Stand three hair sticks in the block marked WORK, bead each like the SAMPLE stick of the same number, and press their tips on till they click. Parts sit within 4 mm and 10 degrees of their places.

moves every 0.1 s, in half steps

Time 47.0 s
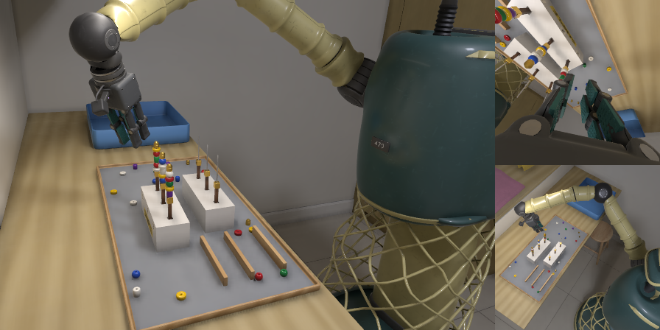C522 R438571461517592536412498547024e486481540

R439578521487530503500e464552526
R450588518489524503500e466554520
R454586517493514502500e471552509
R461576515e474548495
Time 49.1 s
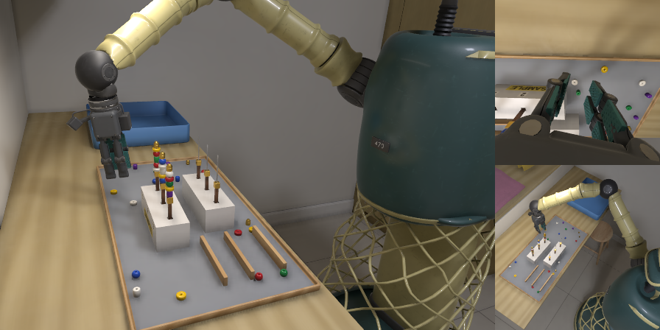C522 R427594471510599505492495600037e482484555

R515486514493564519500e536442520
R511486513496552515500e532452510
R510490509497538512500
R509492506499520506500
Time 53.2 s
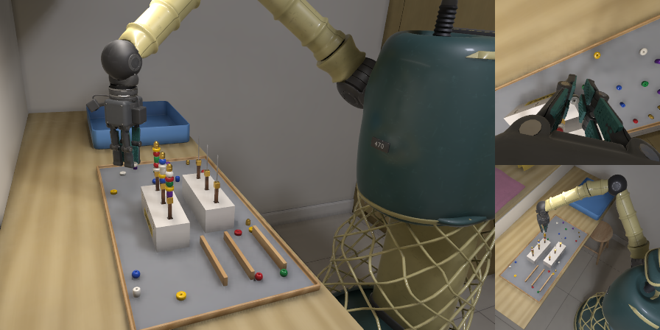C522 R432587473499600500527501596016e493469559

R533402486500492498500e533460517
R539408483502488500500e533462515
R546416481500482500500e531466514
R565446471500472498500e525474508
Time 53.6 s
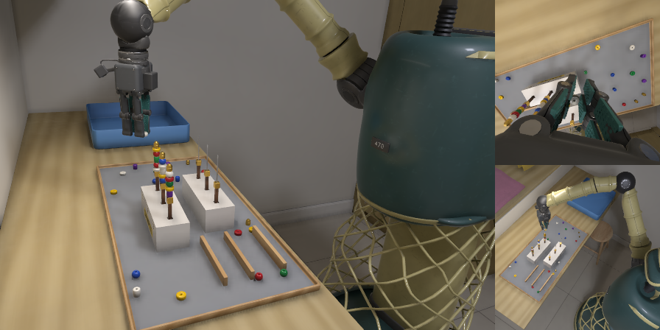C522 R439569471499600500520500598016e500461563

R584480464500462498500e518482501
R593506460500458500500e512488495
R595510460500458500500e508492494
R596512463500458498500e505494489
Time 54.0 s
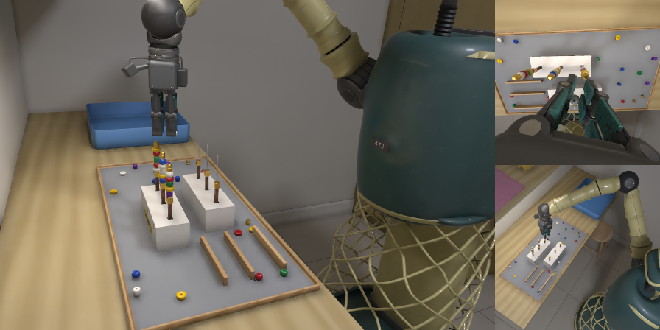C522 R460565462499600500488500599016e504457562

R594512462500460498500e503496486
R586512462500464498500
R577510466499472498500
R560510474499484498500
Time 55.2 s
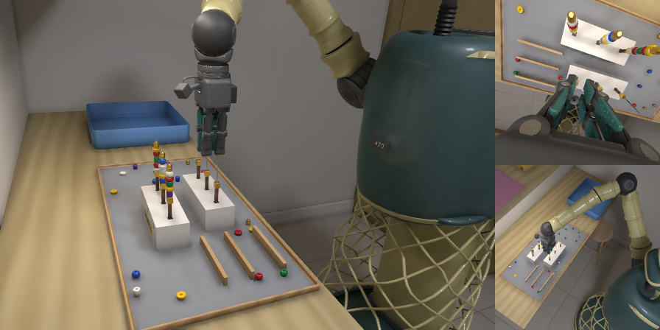C522 R484570452500600500460500591016e506455555

hold
R500500500
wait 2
R500500500
R498502500
R498506500
R498508500
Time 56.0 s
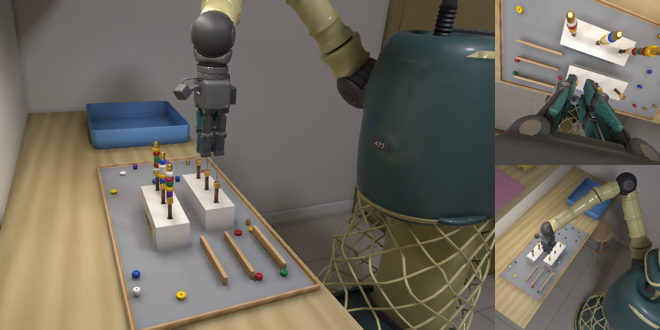C522 R484571452500600500460500591016e506455555

R500510500
R502508500e493506502
R502506500
R500508500
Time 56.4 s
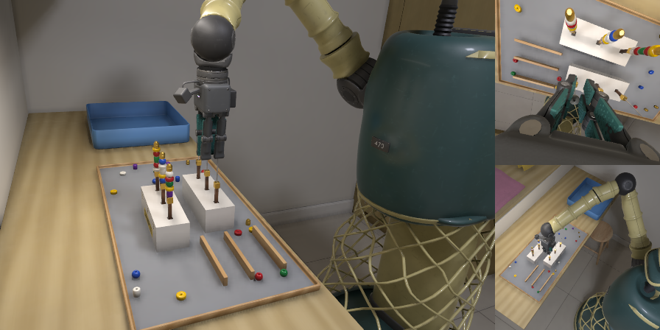C522 R484573452500600500460500591016e505456555

R500508498
hold
hold
hold
R500504500
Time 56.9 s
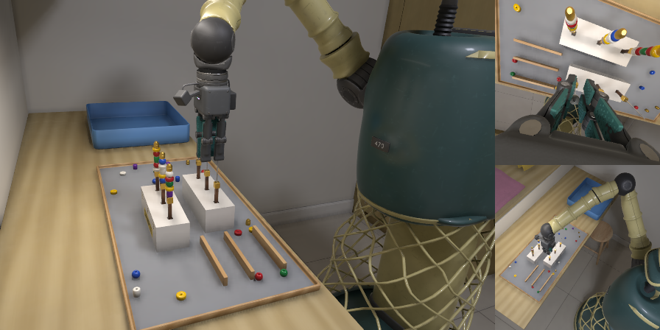C522 R484574452500600500460500591016e505456554

R500512500
R500522500
R500530500
R500540500
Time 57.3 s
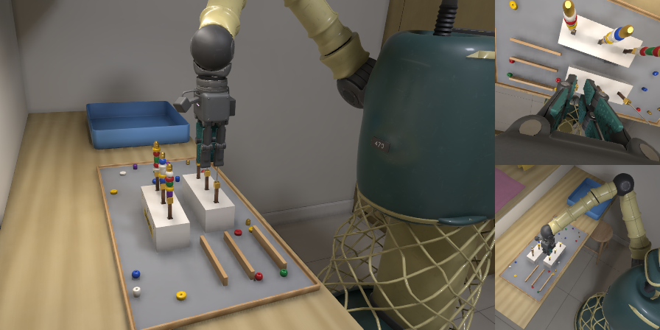C522 R484578452500600500460500591016e504457552

R500546500e487516486
R502542500e486516488
R502532500
R500518500
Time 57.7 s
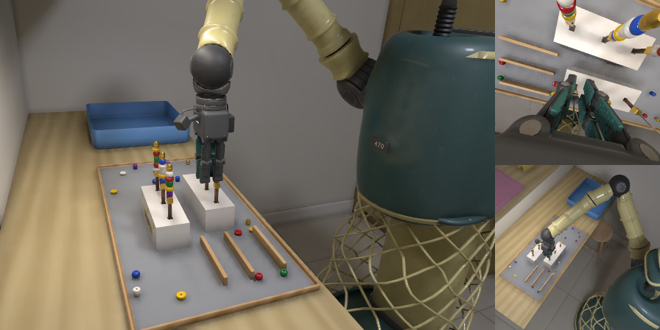C522 R484587452500600500460500591016e501461549

R500510498500500500513
hold
hold
hold
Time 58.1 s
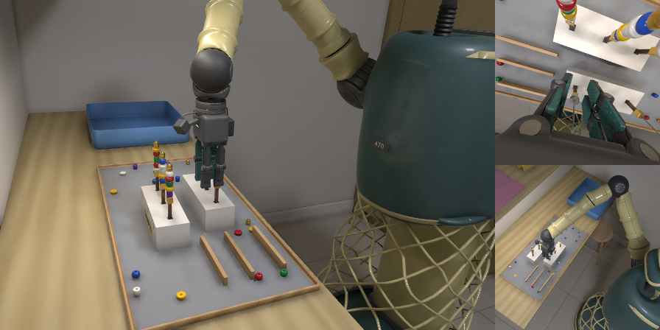C522 R484588452500600500460500591029e501461548

R502500500
hold
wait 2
R500492500
R500482500
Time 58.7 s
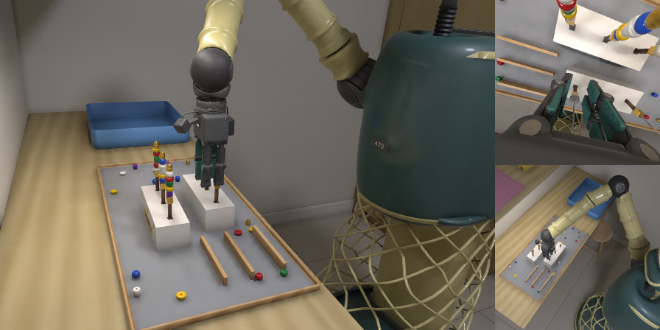C522 R484588452500600500460500592029e501461549

R500458500
R500434502500500500505e515480531
R500414506e520476542
R498410516e524474550
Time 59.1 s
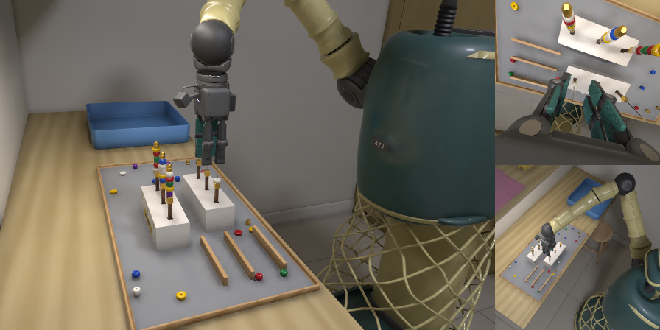C522 R483573453500600500460500592034e504457555

R492430546500500500500e519480569
R487458575e513488586
R481484596e507496595
R480500602e506504597
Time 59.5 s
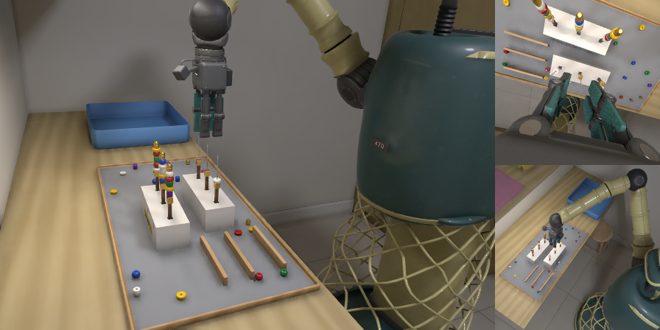C522 R480565470500600499460500592034e508454572

R482506601e507508595
R484508601e509512593
R482514603e510516591
R483524599e509522587
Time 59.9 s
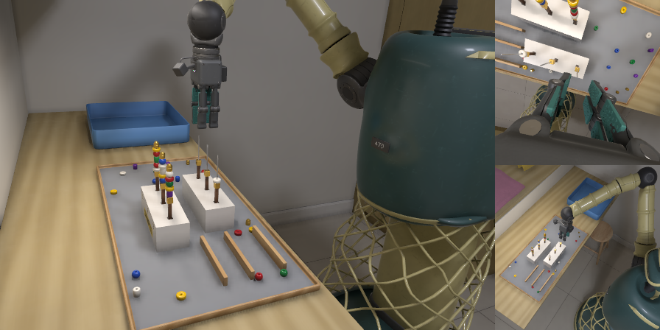C522 R477566489500600499460501592034e509457593

R483546589e501526570
R487566575e491528551
R487578565e486530538
R488584561e484530529
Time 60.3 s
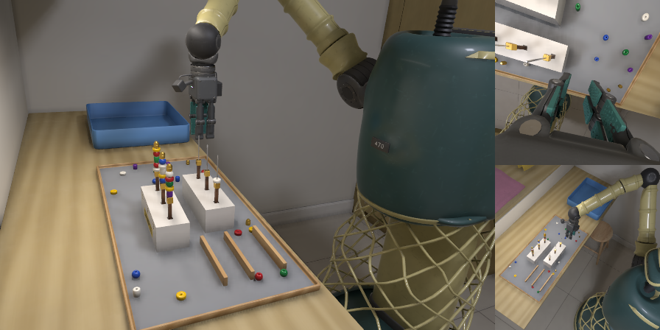C522 R473582508500600500460500592034e508463606

R491586560e481530524
R492584556e482530522
R493578552e482530520
R492568546e483528516
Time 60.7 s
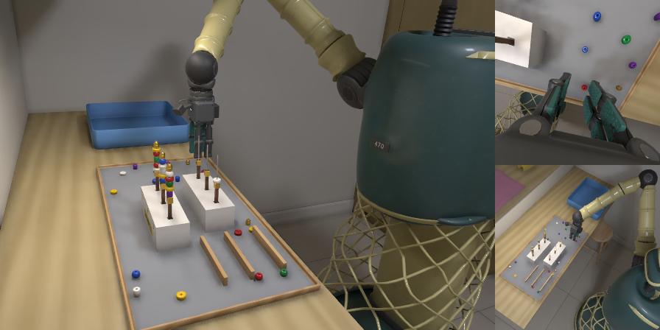C522 R471599520500600500460500592034e504470612

R493554535e487520511
R495540526e492516508
R498522514
R500510506
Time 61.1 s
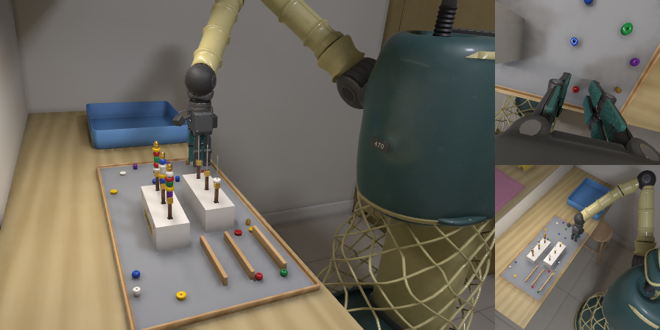C522 R470607525500600500460500592034e502474614

R501502502
hold
hold
R500500500
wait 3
R500504498500500500492
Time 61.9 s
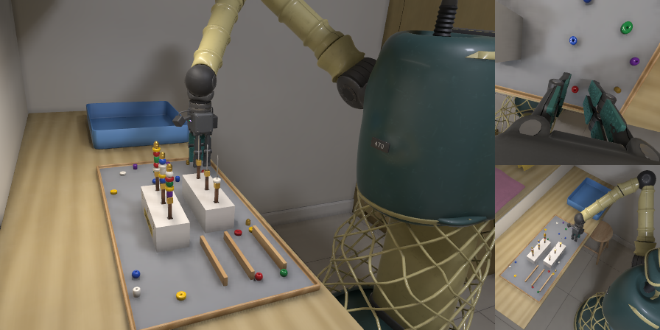C522 R470607525500600500460500592034e502474614

R500512498
R500524498
R500532500
R500530500e484512490
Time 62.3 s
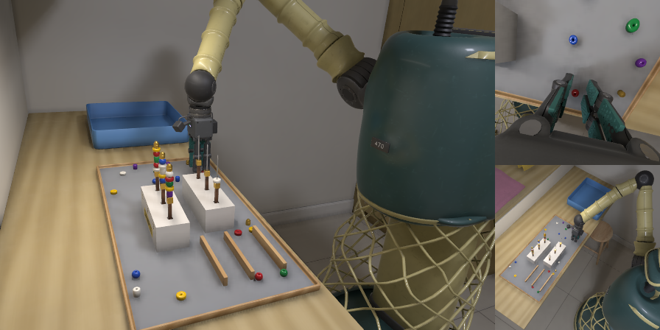C522 R470611525500600500460500592026e499475611

R500524500e487512493
R500516500e491506494
R502508499e497502497
hold
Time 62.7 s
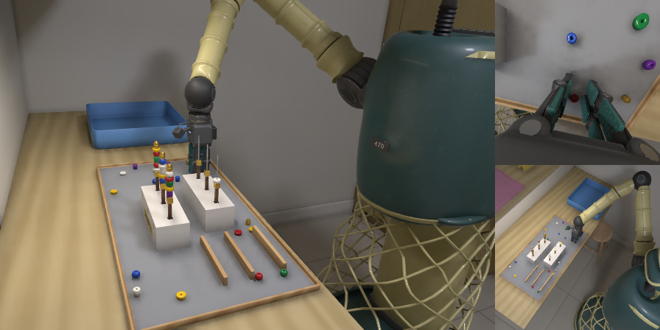C522 R470616525500600500460500592026e497477609

hold
R500498500500500500474
hold
hold
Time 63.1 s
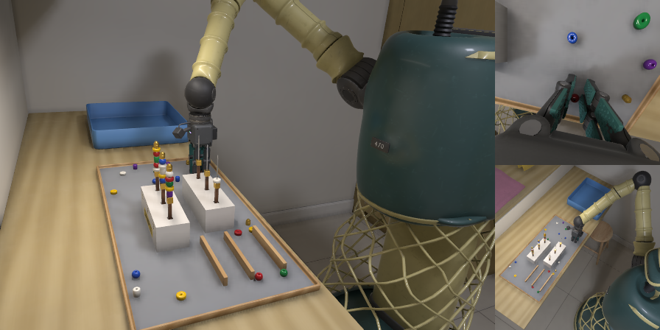C522 R470616525500600500460500592014e497477610

hold
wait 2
R500494500
R500482498
R502460490
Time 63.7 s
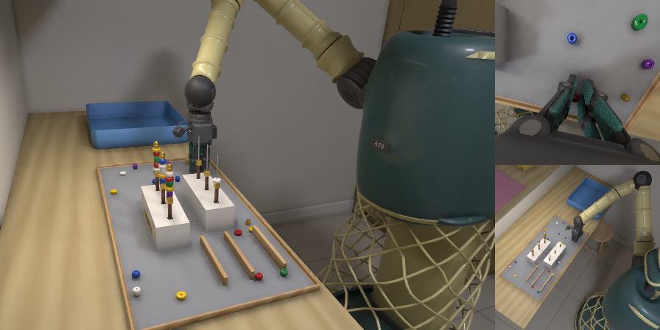C522 R470614525500600500460500592013e498476610

R505440481e520478509
R507426465e521474499
R510418451e520468487
R512416443e520466478
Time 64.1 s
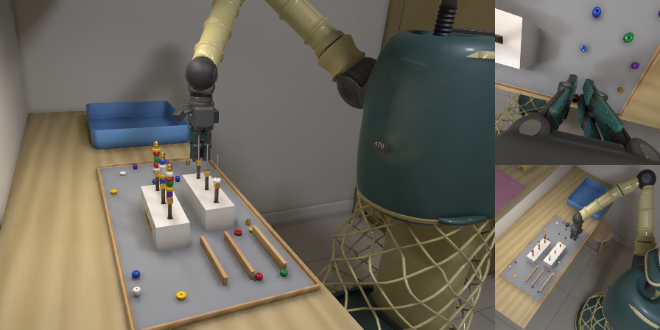C522 R472599518500600500460500592013e503470610

R511414441e519466476
R511416443e519470476
R511418443e519470476
R512420437e516470469
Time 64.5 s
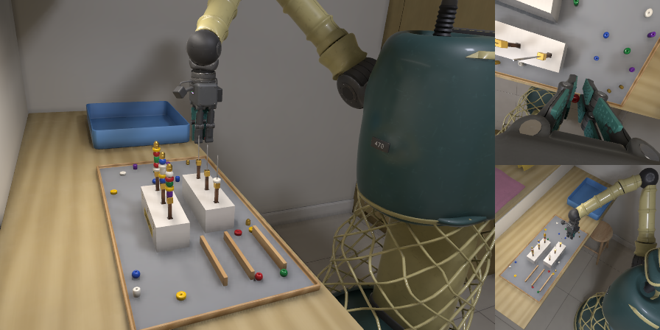C522 R474581506500600500460500592013e507463604

R514424431e512470460
R516442422e504472443
R517462409e498476427
R519484402e491482413
